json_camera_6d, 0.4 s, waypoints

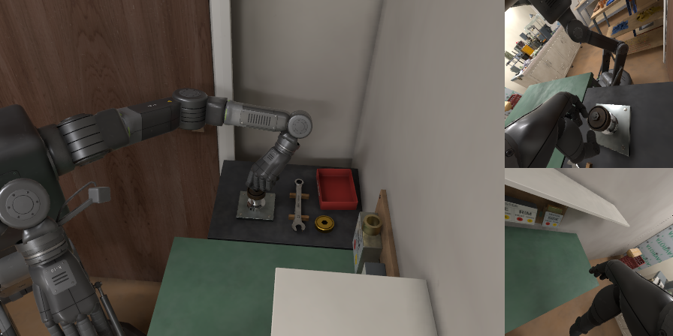R -254 245 740, -1 74 68, 57 56 -60, 96, tips 15 -12 123, 21 106 124, 4 106 125, -13 107 122, -28 104 102. L 34 55 1370, 0 74 68, 83 -38 42, 14, tips 17 -26 106, 17 -67 108, 6 -43 74, -10 -40 66, -21 -39 60. Base. Camera 1059, 0 -74 -68
{"right": {"position": [-0.254, 0.245, 0.740], "rotation": [0.818, -0.384, 0.428, 0.575, 0.556, -0.601], "gripper": 0.096, "thumb": [0.015, -0.012, 0.123], "index": [0.021, 0.106, 0.124], "middle": [0.004, 0.106, 0.125], "ring": [-0.013, 0.107, 0.122], "little": [-0.028, 0.104, 0.102]}, "left": {"position": [0.034, 0.055, 1.370], "rotation": [-0.561, -0.560, 0.610, 0.828, -0.377, 0.415], "gripper": 0.014, "thumb": [0.017, -0.026, 0.106], "index": [0.017, -0.067, 0.108], "middle": [0.006, -0.043, 0.074], "ring": [-0.010, -0.040, 0.066], "little": [-0.021, -0.039, 0.060]}, "base": [0.000, 0.000, 0.000]}

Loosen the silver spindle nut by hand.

{"right": {"position": [-0.254, 0.245, 0.740], "rotation": [0.818, -0.384, 0.428, 0.575, 0.556, -0.600], "gripper": 0.096, "thumb": [0.015, -0.012, 0.123], "index": [0.021, 0.106, 0.124], "middle": [0.004, 0.106, 0.125], "ring": [-0.013, 0.107, 0.122], "little": [-0.028, 0.104, 0.102]}, "left": {"position": [0.013, 0.059, 1.374], "rotation": [-0.113, -0.668, 0.735, 0.994, -0.076, 0.084], "gripper": 0.015, "thumb": [0.018, -0.026, 0.106], "index": [0.017, -0.067, 0.108], "middle": [0.006, -0.044, 0.074], "ring": [-0.010, -0.040, 0.065], "little": [-0.021, -0.039, 0.060]}, "base": [0.000, 0.000, 0.000]}
